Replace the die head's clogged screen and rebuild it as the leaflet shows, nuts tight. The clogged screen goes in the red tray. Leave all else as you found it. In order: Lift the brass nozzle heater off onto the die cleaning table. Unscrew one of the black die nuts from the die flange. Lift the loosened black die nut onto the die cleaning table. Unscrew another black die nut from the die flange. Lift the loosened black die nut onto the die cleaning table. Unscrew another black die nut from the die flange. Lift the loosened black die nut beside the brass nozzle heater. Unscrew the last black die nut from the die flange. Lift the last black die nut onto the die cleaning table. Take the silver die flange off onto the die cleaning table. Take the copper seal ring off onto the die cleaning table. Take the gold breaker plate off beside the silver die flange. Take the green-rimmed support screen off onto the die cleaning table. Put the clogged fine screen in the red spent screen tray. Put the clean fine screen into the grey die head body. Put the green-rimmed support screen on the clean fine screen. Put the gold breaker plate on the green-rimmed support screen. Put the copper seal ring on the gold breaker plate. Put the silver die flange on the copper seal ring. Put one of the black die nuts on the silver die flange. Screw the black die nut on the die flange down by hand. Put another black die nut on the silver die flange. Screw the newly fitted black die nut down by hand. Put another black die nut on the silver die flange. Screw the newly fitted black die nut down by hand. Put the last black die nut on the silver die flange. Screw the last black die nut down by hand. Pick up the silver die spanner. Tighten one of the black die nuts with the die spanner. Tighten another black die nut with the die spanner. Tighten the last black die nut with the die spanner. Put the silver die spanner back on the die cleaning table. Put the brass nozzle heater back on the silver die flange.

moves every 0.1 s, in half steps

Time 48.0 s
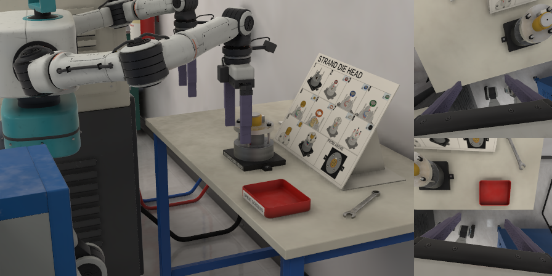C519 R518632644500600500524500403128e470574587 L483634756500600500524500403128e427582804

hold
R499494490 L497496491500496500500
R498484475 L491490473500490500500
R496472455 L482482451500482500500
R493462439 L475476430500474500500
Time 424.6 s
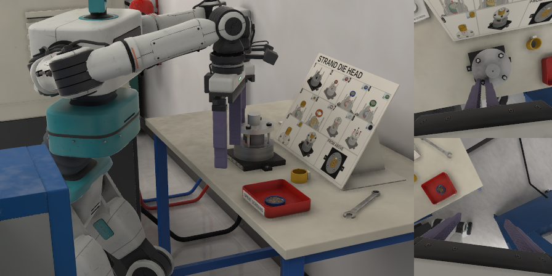C519 R511622582500600500477500403128e441572561 L521648720500600500521500402012e503582793

L500500500500614500500e500502500
L500500500500614500500
L500500500500614500500
L500500500500614500500
L500500500500612500500e500498500
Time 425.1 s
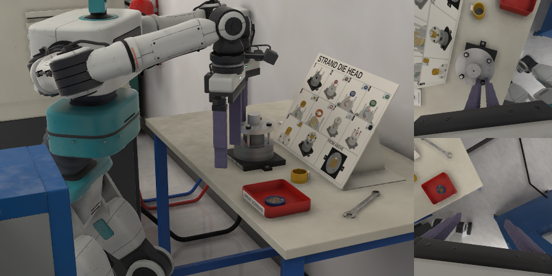C519 R511622582500600500477500403128e441573561 L521648720500600500423500437012e504584793

L500500500500612500500
L500500500500614500500
L500500500500614500500
L500500500500614500500e500500500
L500500500500614500500
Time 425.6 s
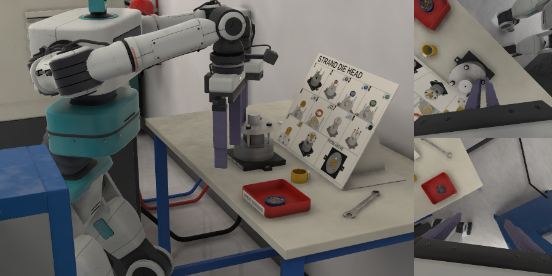C519 R511622582500600500477500403128e441572561 L521648720500600500408500539012e504584793

L500500500500614500500
L500500500500614500500
L500500500500614500500e500498500
L500500500500614500500
L500500500500614500500
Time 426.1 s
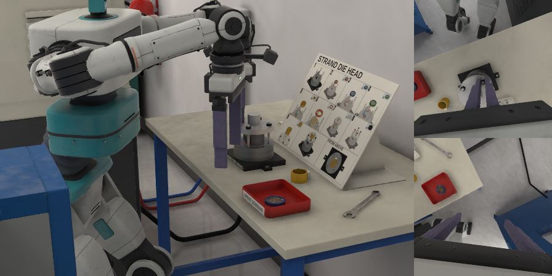C519 R511622582500600500477500403128e441572561 L521648720500600500492500600012e504585792

L500500500498614501500
L500500500498614501500e498498501
L500500500500612500500
L500500500500612500500
L500500500500588500500
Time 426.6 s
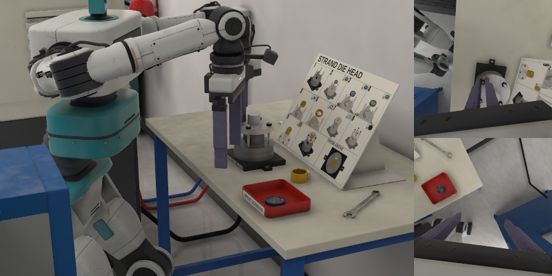C519 R511622582500600500477500403128e441573561 L521648720500600500584500554012e504586793

L500500500500542500500
hold
hold
L500500500500500500510
L500500500500500500507
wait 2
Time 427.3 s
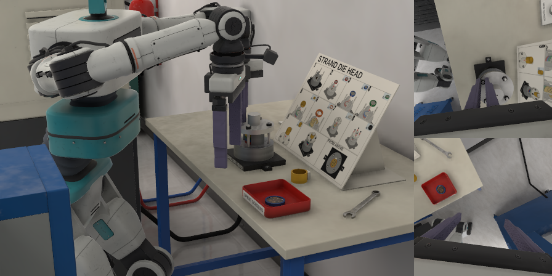C519 R511622582500600500477500403128e441573561 L521648720500600500593500537019e504587793

hold
hold
L500500500500492500500
L500500500500452500500
L500500500500408500500e500494500
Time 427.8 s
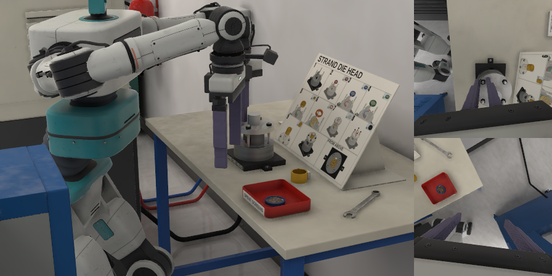C519 R511622582500600500477500403128e441573561 L521648720500600500580500559019e504587793

L500500500500390500500
L500500500500386500500
L500502500500386500500e499498503
L500500500500386500500
L500500500500386500500
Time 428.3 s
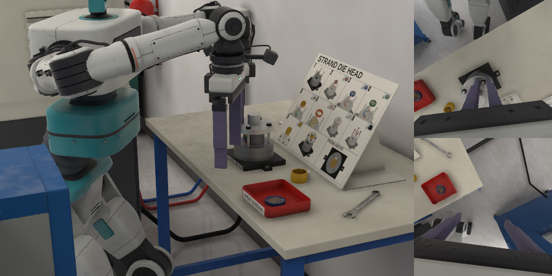C519 R511622582500600500477500403128e441572561 L521648720500600500485500599019e504586793

L500500500500386500500e499492503
L500500500500386500500
L500498500500388500500
L500500500500388500500
L500500500500386500500e501494496
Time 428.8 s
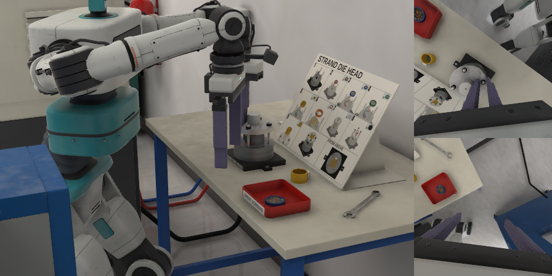C519 R511622582500600500477500403128e441572561 L521648720500600500405500532019e504585793

L500500500500386500500
L500500500500386500500
L500498500500386500500e500494500
L500500500501386502500
L500500500501386502500
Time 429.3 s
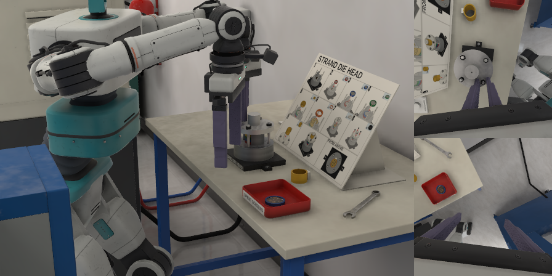C519 R511622582500600500477500403128e441572561 L521648720500600500428500431019e504584793

L500502500500386500500e499494503
L500500500500386500500
L500500500500386500500
L500500500500386500500
L500500500500388500500e499494503
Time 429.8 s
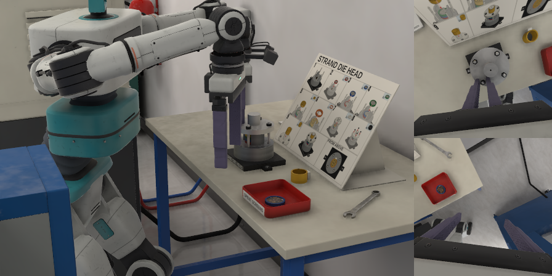C519 R511622582500600500477500403128e441572561 L521648720500600500528500404019e504583793

L500500500500388500500
L500500500500394500500
L500500500500434500500
hold
L500500500500496500500
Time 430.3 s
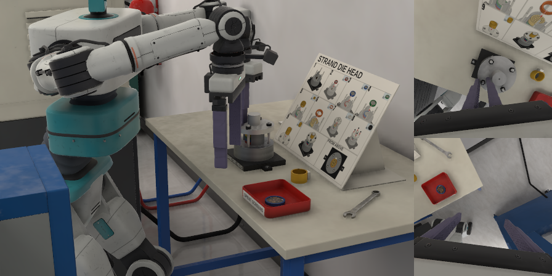C519 R511622582500600500477500403128e441572561 L521648720500600500578500438019e504582792

hold
hold
L500500500500502500481
hold
hold
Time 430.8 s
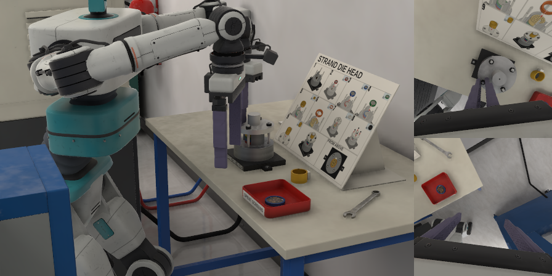C519 R511622582500600500477500403128e441572561 L521648720500600500578500438012e504582792

hold
L500500500500508500500
L500500500500548500500e499498503
L500500500498590501500
L500500500498610501500
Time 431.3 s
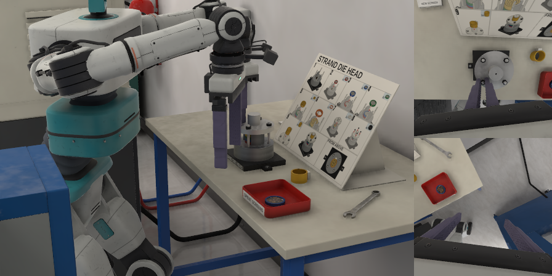C519 R511622582500600500477500403128e441572561 L521648720500600500542500409012e503582793

L500500500500614500500e500498500
L500500500500614500500
L500500500500614500500
L500500500500614500500
L500500500500614500500e501500497
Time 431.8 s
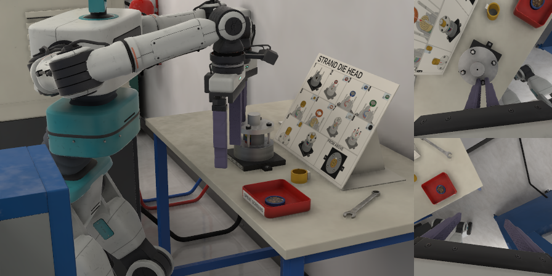C519 R511622582500600500477500403128e441572561 L521648720499600500438500421012e504584793

L500500500499614498500
L500500500499614498500
L501500502500614500500
L501500502500614500500e499500503
L501500502500614500500
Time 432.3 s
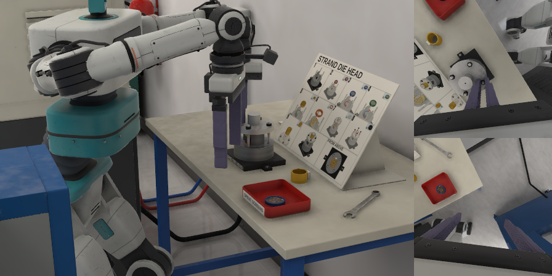C519 R511622582500600500477500403128e441572561 L521648720500600500402500519012e504584793

L501500502500614500500
L501500502500612500500
L501500502500612500500e500500500
L501500502499614498500
L503500501499614498500
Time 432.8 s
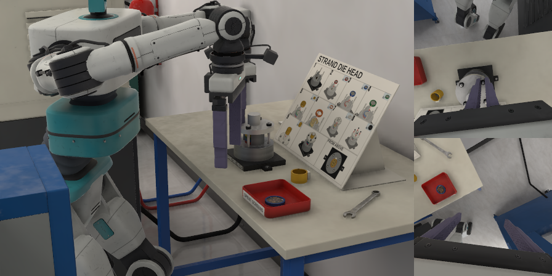C519 R511622582500600500477500403128e441572561 L521648720500600500471500596012e504585793

L503500501500614500500e500498500
L503500501500614500500
L502500499499614498500
L502500499499614498500
L502500499499614498500e499500503
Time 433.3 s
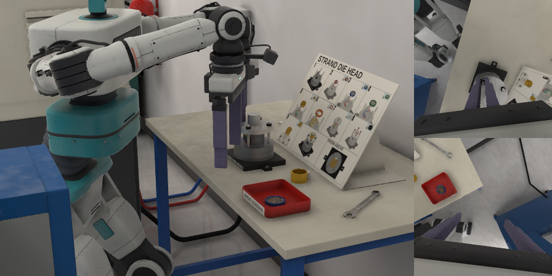C519 R511622582500600500477500403128e441572561 L521648720500600500572500570012e504586793

L502500499500606500500
L502500499500566500500
hold
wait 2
L502500499500500500510
L502500499500500500507
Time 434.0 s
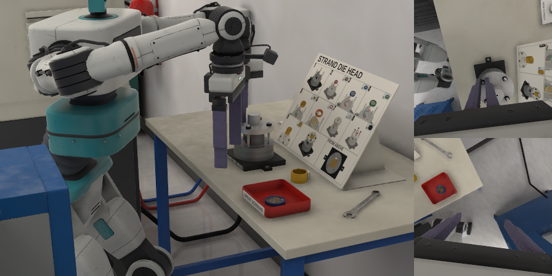C519 R511622582500600500477500403128e441572561 L521648720500600500593500536012e504587793

hold
hold
hold
hold
L498500501500472500500
